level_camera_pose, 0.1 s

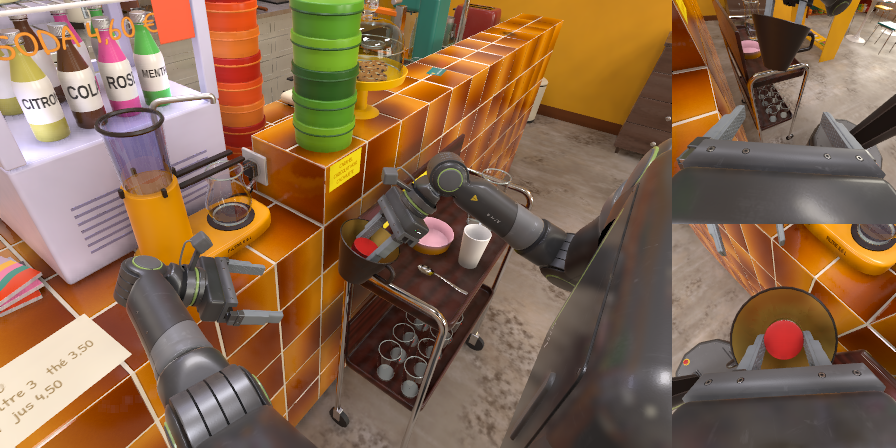R 85 525 584, -62 78 -11, -24 -6 97, 53. L -106 551 485, 82 46 34, 38 0 -92, 110. Camera 1472, 3 62 78, 100 -4 0
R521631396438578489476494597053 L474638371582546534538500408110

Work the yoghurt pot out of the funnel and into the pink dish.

R515632392438576482461491592044
